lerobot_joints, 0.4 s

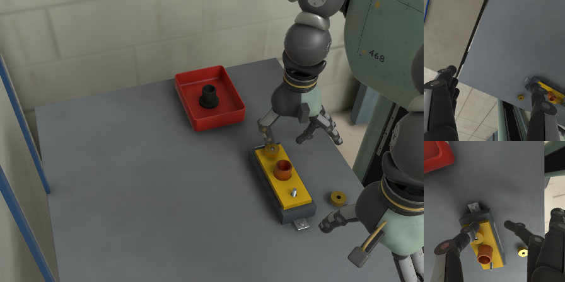R joints 129 27 -105 139 -66 24 57, 338 -92 58, 1 0 -100, -82 57 -1, 44, tips 0 -36 146, 23 97 134, 0 25 146, -23 96 134. L joints 144 27 -129 99 -75 44 -119, 522 197 184, 0 0 -100, 0 -100 0, 126, tips 0 76 145, 23 -74 147, 0 -74 147, -23 -74 147. Torso joints 604. Base. Camera 915 285 785, -47 -48 -74, -73 68 2
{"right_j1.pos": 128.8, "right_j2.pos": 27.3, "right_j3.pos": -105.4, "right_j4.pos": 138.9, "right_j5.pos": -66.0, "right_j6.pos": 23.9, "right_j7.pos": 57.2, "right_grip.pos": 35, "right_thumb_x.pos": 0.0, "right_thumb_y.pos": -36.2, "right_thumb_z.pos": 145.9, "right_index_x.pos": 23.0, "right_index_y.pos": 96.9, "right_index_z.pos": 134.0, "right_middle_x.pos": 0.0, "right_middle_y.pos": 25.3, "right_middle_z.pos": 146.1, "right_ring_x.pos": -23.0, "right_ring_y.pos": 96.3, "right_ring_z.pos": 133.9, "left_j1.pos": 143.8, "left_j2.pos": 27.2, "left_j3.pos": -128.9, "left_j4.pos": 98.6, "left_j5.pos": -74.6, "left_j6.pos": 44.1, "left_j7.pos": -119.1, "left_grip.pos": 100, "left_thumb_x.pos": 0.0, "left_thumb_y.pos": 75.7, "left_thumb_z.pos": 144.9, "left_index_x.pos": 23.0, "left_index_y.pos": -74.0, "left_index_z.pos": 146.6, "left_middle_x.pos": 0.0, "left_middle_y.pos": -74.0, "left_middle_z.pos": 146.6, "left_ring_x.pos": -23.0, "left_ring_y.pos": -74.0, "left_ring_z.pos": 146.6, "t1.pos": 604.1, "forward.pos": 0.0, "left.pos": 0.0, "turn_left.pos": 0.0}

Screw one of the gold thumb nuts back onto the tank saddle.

{"right_j1.pos": 128.2, "right_j2.pos": 21.8, "right_j3.pos": -105.0, "right_j4.pos": 131.3, "right_j5.pos": -66.0, "right_j6.pos": 25.6, "right_j7.pos": 55.2, "right_grip.pos": 26, "right_thumb_x.pos": 0.0, "right_thumb_y.pos": -24.2, "right_thumb_z.pos": 143.6, "right_index_x.pos": 23.0, "right_index_y.pos": 96.5, "right_index_z.pos": 133.6, "right_middle_x.pos": 0.0, "right_middle_y.pos": 25.4, "right_middle_z.pos": 146.1, "right_ring_x.pos": -23.0, "right_ring_y.pos": 96.2, "right_ring_z.pos": 134.1, "left_j1.pos": 143.6, "left_j2.pos": 26.9, "left_j3.pos": -129.0, "left_j4.pos": 98.2, "left_j5.pos": -74.6, "left_j6.pos": 44.3, "left_j7.pos": -119.3, "left_grip.pos": 100, "left_thumb_x.pos": 0.0, "left_thumb_y.pos": 75.7, "left_thumb_z.pos": 144.9, "left_index_x.pos": 23.0, "left_index_y.pos": -74.0, "left_index_z.pos": 146.6, "left_middle_x.pos": 0.0, "left_middle_y.pos": -74.0, "left_middle_z.pos": 146.6, "left_ring_x.pos": -23.0, "left_ring_y.pos": -74.0, "left_ring_z.pos": 146.6, "t1.pos": 603.7, "forward.pos": -0.3, "left.pos": 0.2, "turn_left.pos": 0.1}
